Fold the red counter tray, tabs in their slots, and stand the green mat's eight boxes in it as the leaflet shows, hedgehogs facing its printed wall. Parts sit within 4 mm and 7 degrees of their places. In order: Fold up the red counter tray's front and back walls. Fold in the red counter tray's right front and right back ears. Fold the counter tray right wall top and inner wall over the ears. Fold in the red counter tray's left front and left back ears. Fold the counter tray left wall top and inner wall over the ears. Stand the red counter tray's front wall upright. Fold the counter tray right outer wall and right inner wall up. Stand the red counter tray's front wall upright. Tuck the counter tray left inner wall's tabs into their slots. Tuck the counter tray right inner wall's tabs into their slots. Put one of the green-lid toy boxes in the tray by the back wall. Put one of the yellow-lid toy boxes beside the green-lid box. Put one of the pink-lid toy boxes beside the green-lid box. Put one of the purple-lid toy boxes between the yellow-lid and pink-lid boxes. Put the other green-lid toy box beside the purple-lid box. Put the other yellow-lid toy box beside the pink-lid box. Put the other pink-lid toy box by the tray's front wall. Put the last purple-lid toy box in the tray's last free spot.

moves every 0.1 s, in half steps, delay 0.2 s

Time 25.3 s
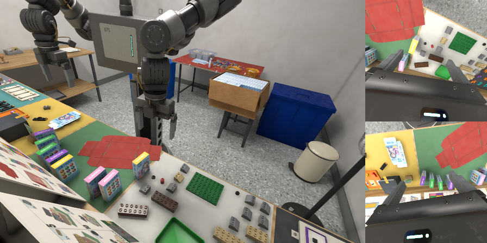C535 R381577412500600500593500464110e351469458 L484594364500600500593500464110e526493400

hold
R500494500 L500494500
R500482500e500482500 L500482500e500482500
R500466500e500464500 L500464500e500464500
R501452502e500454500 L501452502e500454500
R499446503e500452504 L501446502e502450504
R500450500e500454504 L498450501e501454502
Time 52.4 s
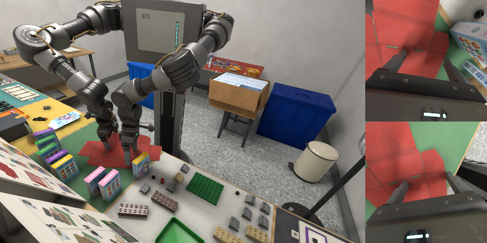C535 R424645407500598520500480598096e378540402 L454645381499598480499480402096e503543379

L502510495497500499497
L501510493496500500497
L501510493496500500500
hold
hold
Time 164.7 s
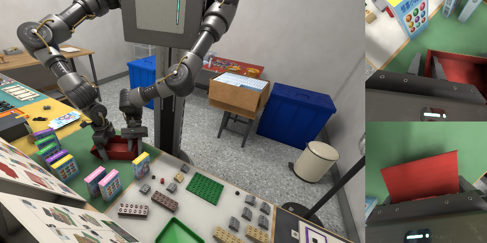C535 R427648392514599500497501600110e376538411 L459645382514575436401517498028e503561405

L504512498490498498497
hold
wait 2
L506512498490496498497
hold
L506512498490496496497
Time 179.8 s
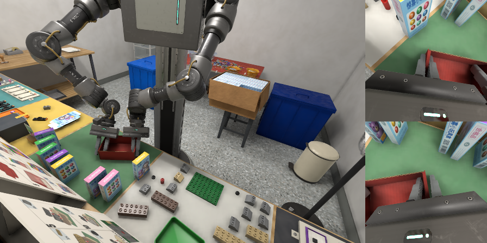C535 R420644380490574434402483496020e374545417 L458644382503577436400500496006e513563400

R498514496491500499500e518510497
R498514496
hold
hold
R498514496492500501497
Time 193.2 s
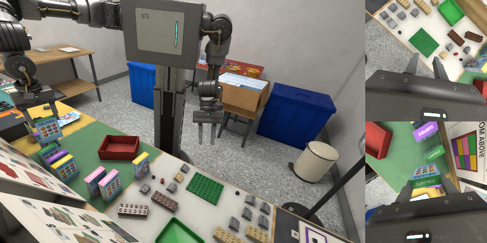C535 R380603380500600500432500426066e343511425 L533611372502581441400500496036e547613463

R627500507500542500500e575492436
R625502508501542497500e583486439
R628500509501542497500e588496441
R628500509500544500500e591508444
R627498507500544500500e602498448
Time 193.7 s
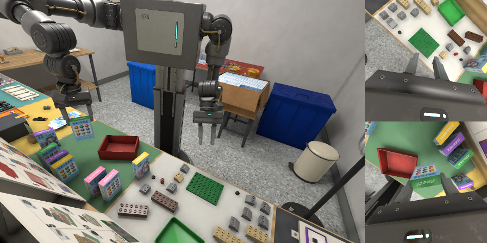C535 R413602382500600500410500456066e362507409 L533611372502581441400500496036e547614463

R621506508500540500500e607492455
R613514506500538500500e605504462
R585530505500528500500e578524473
R543544504499514498500
R509544501499506498500
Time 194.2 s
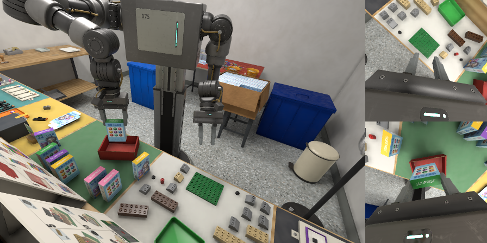C535 R444604384499600500400499492066e389507396 L533611372502581441400500496036e547613463

R498530501
R498512501
hold
hold
hold
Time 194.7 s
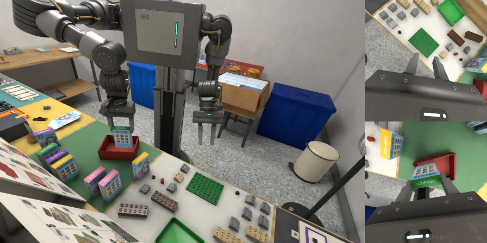C535 R447611384500600500400500496066e395514394 L532611372502581441400500496036e547614463

hold
hold
hold
R500498500
hold
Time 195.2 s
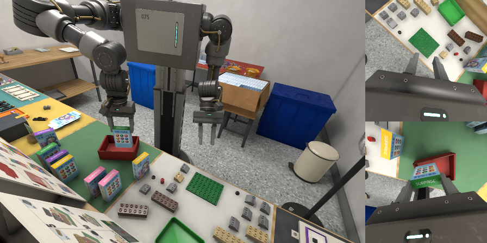C535 R447611384500600500400500496066e394514394 L533611372502581441400500496036e547614463

hold
R499522498
R501544497
R503558497
R505562496
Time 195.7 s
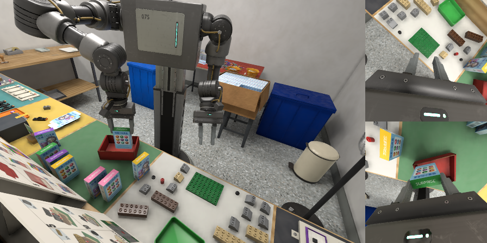C535 R447614384500600500400500496066e395515394 L533611372502581441400500496036e547614463

R503556497
R502546499
R502528499
R500512500
hold
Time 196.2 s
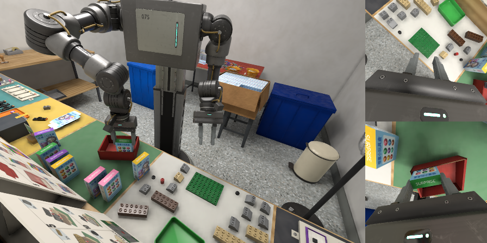C535 R448628383500600500400500496066e397527394 L533611372502581441400500496036e547614463

hold
hold
R500500500500500500516
hold
hold
hold
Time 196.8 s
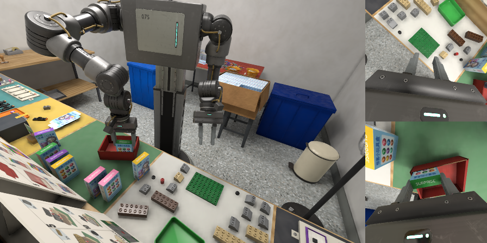C535 R448629383500600500400500496073e397528394 L533611372502581441400500496036e547614463

R500498500
R500482500
R502464499500502500500
R512452488500510500500
R526450474500522500500
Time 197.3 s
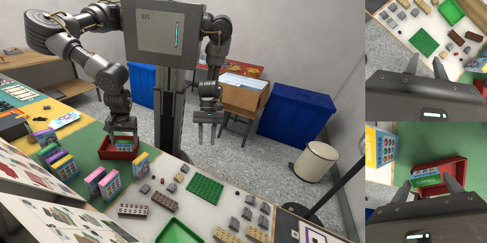C535 R448627383500600500400500496082e397527394 L533611372502581441400500496036e547614463

R552468448500542500500e556484489
R574488428501560502500e587502491
R577498426501562502500e595514494
R567500437500554500500e582514500
R547500456499538498500e559512501
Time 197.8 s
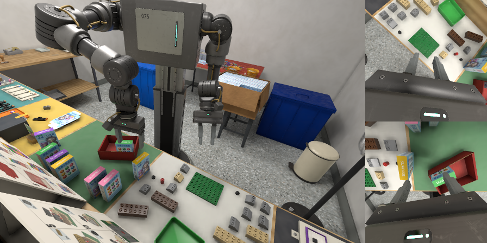C535 R460618371500600500405500531082e408522392 L533611372502581441400500496036e547613463

R528498473497524499500
R512502486498512501500
R506500493
R503500497500502500500 L500500500
hold
